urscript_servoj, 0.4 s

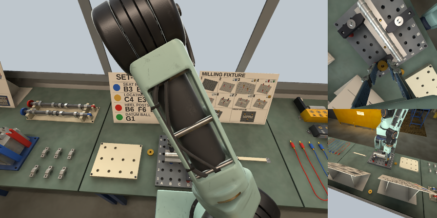R joints -51 38 -35 132 58 25 79, 359 118 107, 1 1 -100, -93 37 0, 36. Torso joints 455. Base. Camera -4 140 786, 63 4 -77, 6 -100 0
servoj([-0.8974, 0.6716, -0.6164, 2.3086, 1.0058, 0.4426, 1.3833])
rq_move(188)
set_torso([0.455])
set_base([0.000, 0.000, 0.0000])

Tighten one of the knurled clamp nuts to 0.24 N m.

servoj([-0.8895, 0.6655, -0.5980, 2.3057, 0.9623, 0.4316, 1.3066])
rq_move(167)
set_base([0.000, 0.000, 0.0001])
